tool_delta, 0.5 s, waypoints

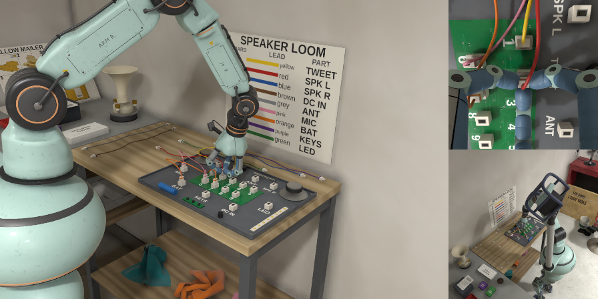R 7 574 1170, -22 96 19, 94 15 32, 6, tips 0 -13 133, 12 7 133, -6 4 129. Base. Camera 603, 1 39 92, 100 -2 0

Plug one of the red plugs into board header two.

R497501507500500500494t500513491i483490486m510494492 B500500500
